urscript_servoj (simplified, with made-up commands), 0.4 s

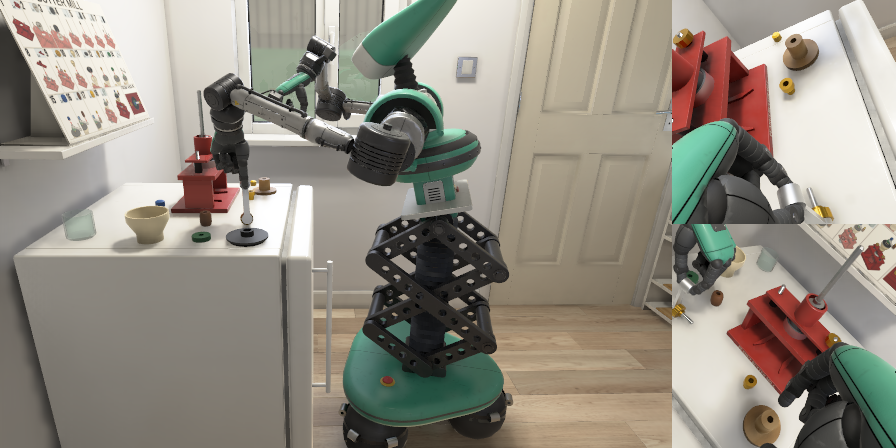R joints 103 13 -57 113 72 -96 59, 394 112 1052, -8 11 -99, 80 61 1, 21, tips 15 22 124, 15 72 125, 6 44 74, -10 40 66, -21 39 60. L joints -43 88 74 105 117 -89 -38, 420 385 950, -18 6 -98, -53 83 15, 2, tips 15 -35 124, 16 -59 125, 7 -45 62, -11 -43 56, -22 -42 51. Torso joints 151. Base. Camera 1 1309 1219, 20 -92 -35, -98 -22 2
right: servoj([1.8039, 0.2298, -0.9866, 1.9745, 1.2647, -1.6741, 1.0222])
right: rq_move(199)
right: set_thumb([0.015, 0.022, 0.124])
right: set_index([0.015, 0.072, 0.125])
right: set_middle([0.006, 0.044, 0.074])
right: set_ring([-0.010, 0.040, 0.066])
right: set_little([-0.021, 0.039, 0.060])
left: servoj([-0.7453, 1.5331, 1.2893, 1.8333, 2.0424, -1.5542, -0.6604])
left: rq_move(250)
left: set_thumb([0.015, -0.035, 0.124])
left: set_index([0.016, -0.059, 0.125])
left: set_middle([0.007, -0.045, 0.062])
left: set_ring([-0.011, -0.043, 0.056])
left: set_little([-0.022, -0.042, 0.051])
set_torso([0.151])
set_base([0.000, 0.000, 0.0000])

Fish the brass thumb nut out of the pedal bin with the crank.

right: rq_move(200)
right: set_little([-0.021, 0.039, 0.059])
left: servoj([-0.7326, 1.6640, 1.2738, 1.8934, 1.8992, -1.6221, -0.5214])
left: rq_move(255)
left: set_thumb([0.016, -0.045, 0.121])
left: set_index([0.018, -0.049, 0.121])
left: set_ring([-0.010, -0.042, 0.056])
